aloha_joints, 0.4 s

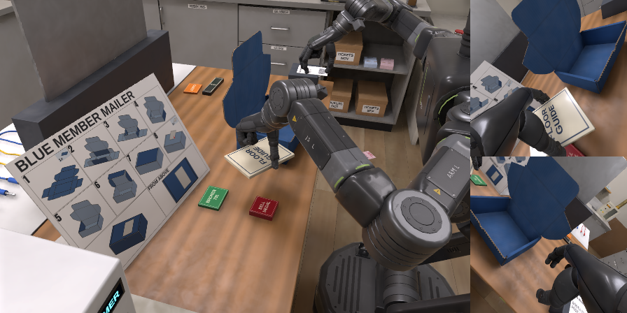R joints 103 69 -73 135 79 -82 54, 397 -216 157, 0 0 -100, 97 24 0, 52, tips 15 13 124, 23 80 125, 6 80 125, -10 41 66, -22 39 59. L joints 85 68 -63 116 86 -71 12, 467 252 123, 0 1 -100, -82 58 0, 95, tips 15 9 124, 24 -101 125, 7 -101 126, -10 -43 56, -22 -42 51. Torso joints 223. Base. Camera 300 948 637, 25 -77 -59, -95 -31 0
[1.488, 1.194, -1.103, 2.022, 1.498, -1.233, 0.210, 0.99, 0.015, 0.009, 0.124, 0.024, -0.101, 0.125, 0.007, -0.101, 0.126, -0.010, -0.043, 0.056, -0.022, -0.042, 0.051, 1.805, 1.198, -1.281, 2.355, 1.372, -1.435, 0.937, 0.54, 0.015, 0.013, 0.124, 0.023, 0.080, 0.125, 0.006, 0.080, 0.125, -0.010, 0.041, 0.066, -0.022, 0.039, 0.059, 0.223, 0.000, 0.000, 0.000]

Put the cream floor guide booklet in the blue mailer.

[1.551, 0.883, -1.173, 2.106, 1.194, -1.410, 0.776, 0.84, 0.015, -0.008, 0.127, 0.023, -0.093, 0.127, 0.007, -0.093, 0.126, -0.010, -0.043, 0.056, -0.022, -0.042, 0.051, 1.802, 1.199, -1.283, 2.355, 1.370, -1.432, 0.936, 0.54, 0.015, 0.013, 0.124, 0.023, 0.080, 0.125, 0.006, 0.079, 0.125, -0.010, 0.041, 0.065, -0.021, 0.039, 0.059, 0.224, 0.000, 0.000, 0.000]
